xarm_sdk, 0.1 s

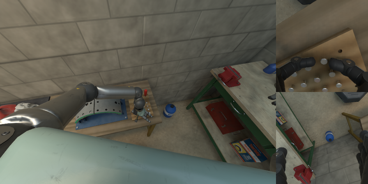R 358 -492 1359, 0 0 -100, 0 100 0, 126, tips 0 -75 145, 23 74 147, 0 74 147, -23 74 147. L 432 56 828, 0 0 -100, 17 99 0, 21, tips 0 20 129, 23 -99 132, 0 -18 131, -23 -103 129. Base. Head 10 56. Camera 125 11 1652, 55 10 -83, 17 -98 0
right.set_servo_cartesian([358.2, -492.1, 1359.4, 179.9, -0.1, 180.0])
right.set_gripper_position(850)
right.move_thumb(0.0, -75.3, 145.1)
right.move_index(23.0, 73.7, 146.7)
right.move_middle(0.0, 73.7, 146.7)
right.move_ring(-23.0, 73.7, 146.7)
left.set_servo_cartesian([431.6, 55.5, 827.7, -179.8, 0.3, 170.2])
left.set_gripper_position(141)
left.move_thumb(0.0, 20.3, 129.1)
left.move_index(23.0, -98.9, 132.4)
left.move_middle(0.0, -18.3, 130.9)
left.move_ring(-23.0, -102.8, 128.8)
base.move(0.0, 0.0, 0.0)
head.move(10.0, 56.0)

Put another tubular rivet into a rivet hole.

right.set_servo_cartesian([358.3, -492.1, 1359.3, 180.0, -0.1, 180.0])
left.set_servo_cartesian([433.1, 56.9, 827.1, -179.9, 0.2, 170.2])
left.set_gripper_position(75)
left.move_thumb(0.0, 15.4, 129.1)
left.move_index(23.0, -102.8, 129.5)
left.move_middle(0.0, -13.9, 130.9)
left.move_ring(-23.0, -102.2, 128.6)
base.move(0.0, -0.1, 0.0)
head.move(9.8, 56.0)
